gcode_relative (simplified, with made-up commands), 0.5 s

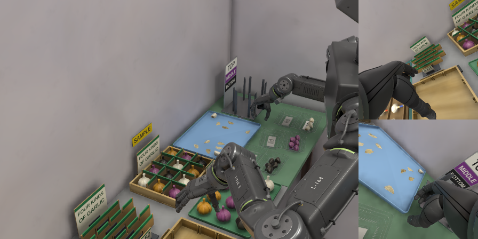R 316 -571 50, 2 0 -100, 94 -34 2, 36, tips 12 15 105, 20 64 106, 6 63 105, -8 33 55, -18 33 50. L 437 181 198, 0 0 -100, -100 0 0, 81, tips 13 10 103, 18 -89 104, 3 -90 105, -11 -90 102, -24 -88 86. Base. Camera 264 1099 1033, 20 -83 -52, -98 -22 -3

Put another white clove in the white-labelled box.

T1 G91 G1 X108.0 Y-33.0 Z-0.4 A-0.4 B-0.3 C-1.8 S36.2
